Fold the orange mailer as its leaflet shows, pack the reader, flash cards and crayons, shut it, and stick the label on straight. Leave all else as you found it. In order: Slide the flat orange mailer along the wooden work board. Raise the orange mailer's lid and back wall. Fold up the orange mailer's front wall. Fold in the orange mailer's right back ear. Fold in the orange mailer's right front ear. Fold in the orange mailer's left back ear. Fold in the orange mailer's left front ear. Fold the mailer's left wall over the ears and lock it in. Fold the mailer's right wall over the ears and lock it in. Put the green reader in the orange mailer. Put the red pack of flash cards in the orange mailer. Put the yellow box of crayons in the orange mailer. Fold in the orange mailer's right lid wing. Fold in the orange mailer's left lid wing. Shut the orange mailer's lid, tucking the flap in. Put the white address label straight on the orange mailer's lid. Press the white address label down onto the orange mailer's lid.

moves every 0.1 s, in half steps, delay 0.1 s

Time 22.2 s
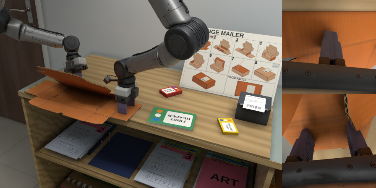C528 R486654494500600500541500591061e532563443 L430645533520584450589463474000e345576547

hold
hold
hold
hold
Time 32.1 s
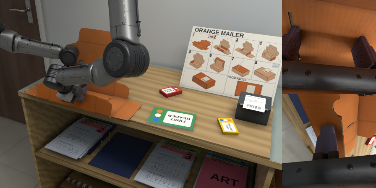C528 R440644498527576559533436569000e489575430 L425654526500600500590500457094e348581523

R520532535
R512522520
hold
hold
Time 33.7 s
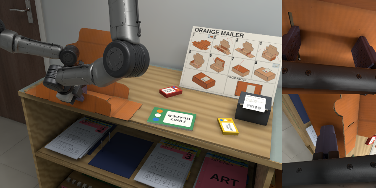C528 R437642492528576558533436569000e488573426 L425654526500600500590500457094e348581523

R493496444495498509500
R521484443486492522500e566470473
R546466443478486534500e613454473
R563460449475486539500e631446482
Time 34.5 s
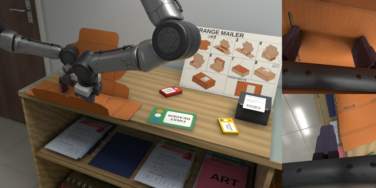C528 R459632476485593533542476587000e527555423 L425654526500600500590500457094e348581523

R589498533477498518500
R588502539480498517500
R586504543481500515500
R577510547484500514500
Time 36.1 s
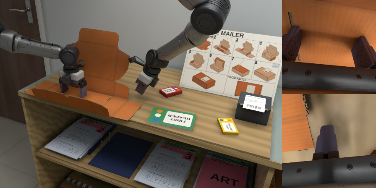C528 R499646519462591518543500590000e551548462 L425654526500600500590500457094e348581523

hold
R496500503501500503500
R473504513506498514500e498506521
R449508521513496523500e491514529
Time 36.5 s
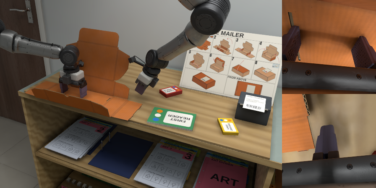C528 R495647521456587521542500591000e551549463 L425654526500600500590500457094e348581523

R446502508519498516500
R457494482522498505500
R463490463523498494500
R463490458523500487500
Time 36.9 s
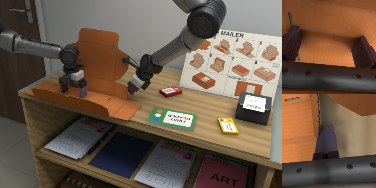C528 R485646517454582534540485590000e547553457 L425654526500600500590500457094e348581523

R458494460516502481500
R450498470508504480500
R447500481502506479500
R444502491499506477500
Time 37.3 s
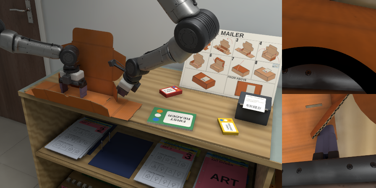C528 R476645511466585539540475588000e535559440 L425654526500600500590500457094e348581523

R444506500499508477500
R445508510500508475500
R450512522505508473500
R459518535509508473500
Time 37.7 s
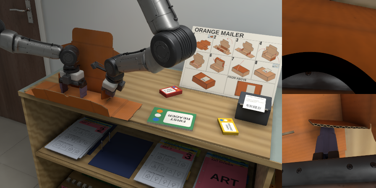C528 R465647513484589542539467586000e517569436 L425654526500600500590500457094e348581523

R470524545516508474500
R482520547516506479500
R500502504501500498500
R518480457485494519500
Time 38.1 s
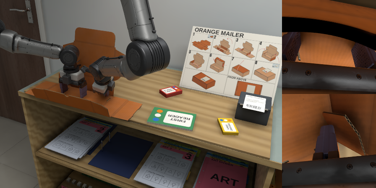C528 R460650520496587548537456582000e505574437 L425654526500600500590500457094e348581522

R539472439482492527500
R547470444484494526500
R543464435483498516500
R534458418483502502500
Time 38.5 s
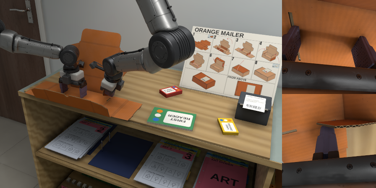C528 R470642504480592535540475588000e524563433 L425654526500600500590500457094e348581523

R510458408489504490500
R491460405498504483500
R478474403502502483500
R476492407505502487500
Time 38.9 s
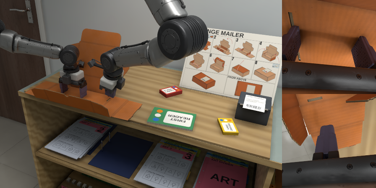C528 R469635486489594533540473588000e524554418 L425654526500600500590500457094e348581523

R476518416505502491500
R481538429505502496500
R491552461
R501554494497500501500
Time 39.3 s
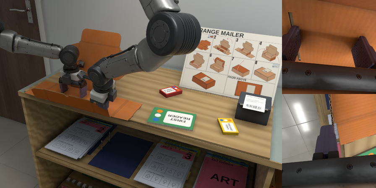C528 R464642471494593536540469587000e516551409 L425654526500600500590500457094e348581523

R512534529491500504500
R518512548486500506500
R514498559480500508500
R505500564477500509500
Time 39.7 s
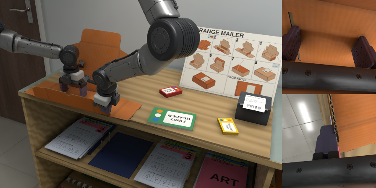C528 R467646480490596527541479589000e520557419 L425654526500600500590500457094e348581523

R490494562479500509500
R478494559479498509500
R468498553482498509500
R462502548485500508500
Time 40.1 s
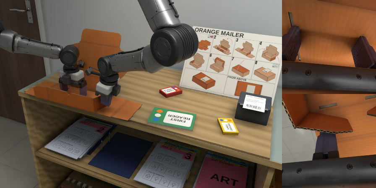C528 R463645493483598512541495591000e520565431 L425654526500600500590500457094e348581523

R451510533490500506500
R444516516495500502500
R442522495
R452522484
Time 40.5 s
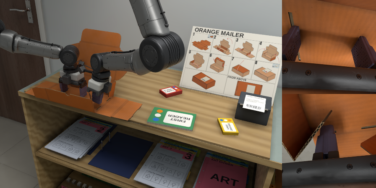C528 R452649497481598507541501591000e511572437 L425654526500600500590500457094e348581523

R494504495
R539482511
R563476508
R564480490500504500500
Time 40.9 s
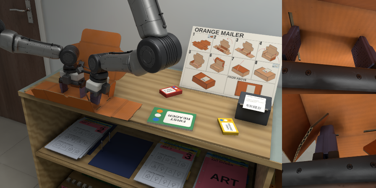C528 R458646497481598508541501591000e515570437 L425654526500600500590500457094e348581523

R567484481500518496500
R565484480497534492500
R543480491497548494500
R521474502496558495540
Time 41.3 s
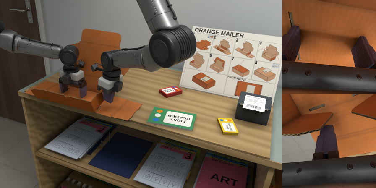C528 R469642494488599510566500575000e520564429 L425654526500600500590500457094e348581523

R507468508496562495540
R502466513494560495540
R494468515494560495540
R488470519493562496540
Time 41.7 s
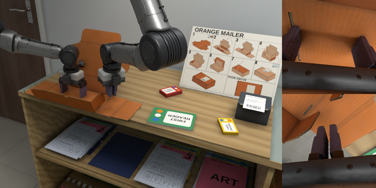C528 R469635497496599509593500537021e510566424 L425654526500600500590500457094e348581523

R486476518493562496539
R486482518495560497500
R485492517496560500500
R485498517497562501500
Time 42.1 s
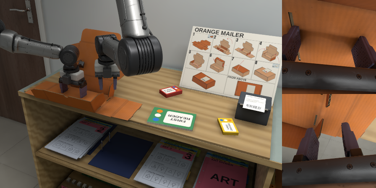C528 R466631501500600506600500497053e494570422 L425654526500600500590500457094e348581523

R483502516498562499500
R485504515498556499500
R491502509498534499500
R498500504500512500500
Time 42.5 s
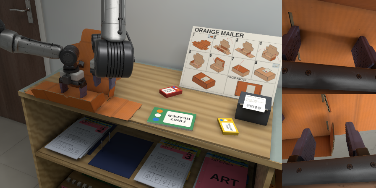C528 R463632504502600504591500459056e479572423 L425654526500600500590500457094e348581523

hold
hold
R500524500
R499548502500498500470
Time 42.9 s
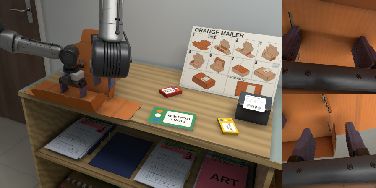C528 R463634504502600505591500459056e478572423 L425654526500600500590500457094e348581523

R499550502
R498538504
R496530503
R497526501500500500460
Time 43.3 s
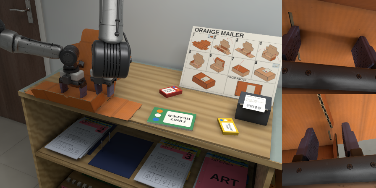C528 R463643505502600505591500459035e478573426 L425654526500600500590500457094e348581523

R498514499500500500465
R500504500
hold
hold
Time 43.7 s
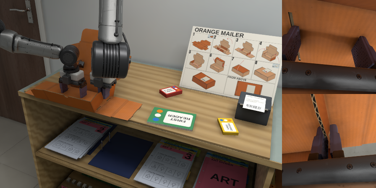C528 R462645505502600505591500459003e477574426 L425654526500600500590500457094e348581523

hold
R500502500
R500510500
R501522498
R501534498
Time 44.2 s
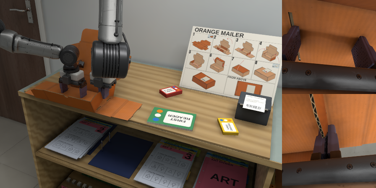C528 R462645505502600505591500459002e477574426 L425654526500600500590500457094e348581523

R504544497 L498504499
R503546499 L498468499500500500500
R501540498 L498424499500498500500
R501540498 L496404503500500500500
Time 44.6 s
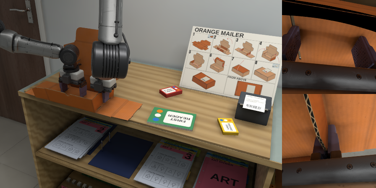C528 R462652505502600505591500459003e477575428 L425646525500600500591500458094e345581522

R499536497 L491408504501506498460e476490512
R499518497 L478434504503522495460e463484528
R499504497 L461464507505538491460e447478542
R499502497 L446486508504552488500
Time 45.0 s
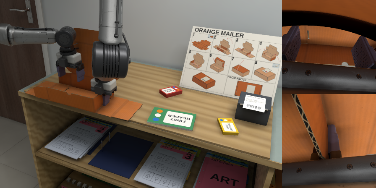C528 R462653505502600503591500459003e477575429 L420632527504600502583498444085e337578528

L442496508505560487460
R500502500 L441500510505562487460
L441502510505562487460
L442504508505562487460
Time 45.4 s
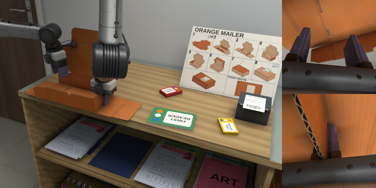C528 R462653504502600504591500459003e477575429 L409631528514599501553494416053e322567540

L442502508505564487460
L440502507505564487461
L440502507505562487500
L443504509506560485500
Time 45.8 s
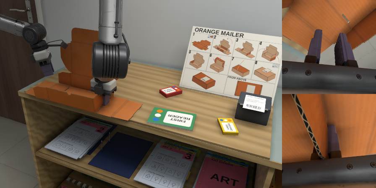C528 R462653504502600504591500459003e477575429 L396631530523597496507494400017e310554551

L448506513505558487500
L460510524504550488500
L479514541502538488500
L501522559498522490500e516482547
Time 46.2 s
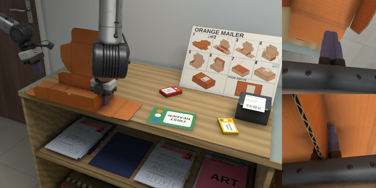C528 R462653504502600504591500459003e477575429 L386633534530595488467499406000e306545559

L520530574497512492500e529496549
L534534583497504492500e539506547
L536534586497500492500
L537534589497500494500
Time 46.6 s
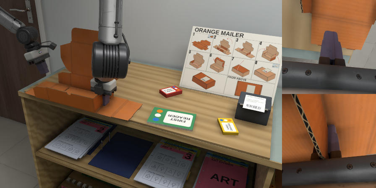C528 R462653504502600504591500459003e477575429 L391640551535592484459500409000e314545570

L535532584497500494500
L522520552
hold
hold
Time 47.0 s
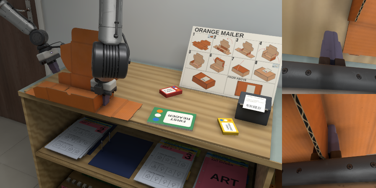C528 R462653504502600504591500459003e477575429 L397645565539590483459500409000e321545576

hold
L526504484496500487500
L551508468492500473500
L539508455501500471500
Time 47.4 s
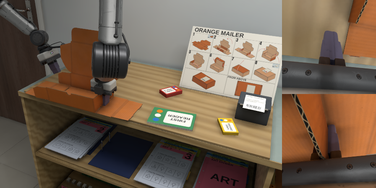C528 R462653504502600504591500459003e477575429 L402646561548586480459501409000e323548576

L512502455516500477500
L493500449527500483500
L488500453532500487500
L492502451533498492500
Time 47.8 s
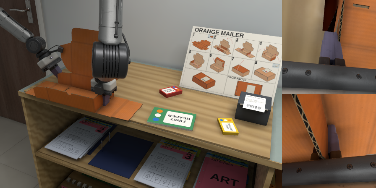C528 R462653504502600503591500459003e477575429 L403646552560580494460522411000e314555557

L500508448535496498500
L511514445533494506500
L522518444525490513500
L533522450520490517500
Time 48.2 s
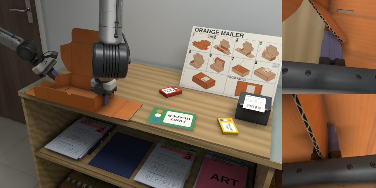C528 R462653504502600503591500459003e477575429 L404646542558580512462539416000e312562529

L543510461519490516500
L548508473519488515500
L555508486522488514500
L557510503524490510500e568532439
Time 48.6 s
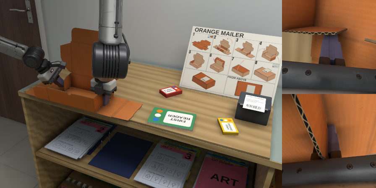C528 R462653504502600504591500459003e477575429 L414649534548583528465547419000e323571510

L557510521527490505500e570530453
L528506515
L479494489489504499500
L438486481472510497500
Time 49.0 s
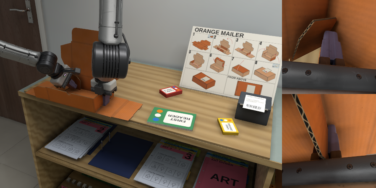C528 R463653504502600504591500459003e477575429 L421650535544581538466554423000e329573506

L425482492469510495500
L428472496466506500500
L425456488463500515500
L426446468473498522500
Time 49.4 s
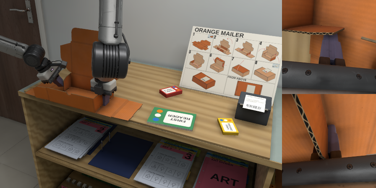C528 R462653504502600504591500459003e477575429 L406645534545588518463536415000e312564522

L434448445490496520500
L441462427503496515500
L447476420511496510500
L452496423512498504500
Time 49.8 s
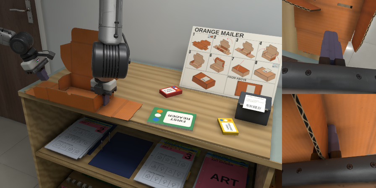C528 R462653504502600504591500459003e477575429 L392635521532594514461526412000e303555514

L456522432509500500500
L470544457504500500500
L490554488499500502500
L509548518494500503500
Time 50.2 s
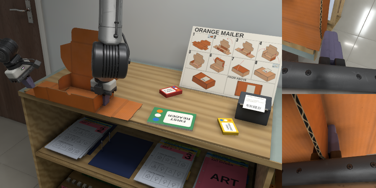C528 R462653504502600504591500459003e477575429 L384642509531593518461530413000e303553505

L522530541488500505500
L530514551483500507500
L538506549480500508500
L546504537479500509500
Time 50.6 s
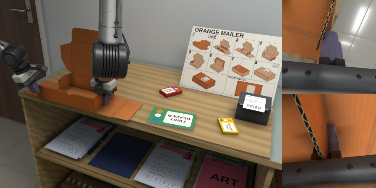C528 R462653504502600504591500458003e477575429 L391647519526596508460518410000e308560517

L553502528477500510500
L559502517477500510500
L563502506477500509500
L559504490482500509500
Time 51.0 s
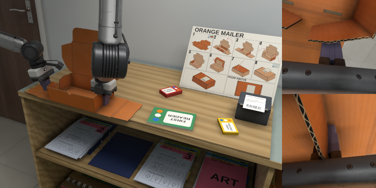C528 R462653504502600504591500459003e477575429 L403647523519598491459500409000e320569525

L554504474487500507500
L543506457489500503500
L527510444492500503500
L508508468
